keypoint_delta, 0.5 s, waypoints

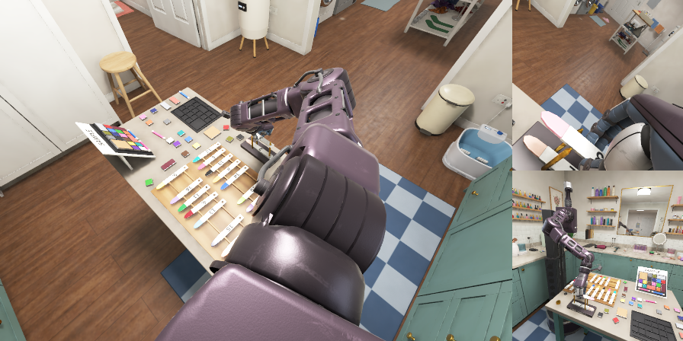R 10 620 568, -3 100 5, 66 -2 75, 14, tips 12 26 105, 20 52 105, 6 52 106, -9 36 47, -18 35 43. Base. Head -64 56. Camera 706, 0 83 56, 100 0 0

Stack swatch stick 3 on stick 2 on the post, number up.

R500552500508499510491499490t501511497i499494498m500494498r500500500l501499500 B500500500 E500500
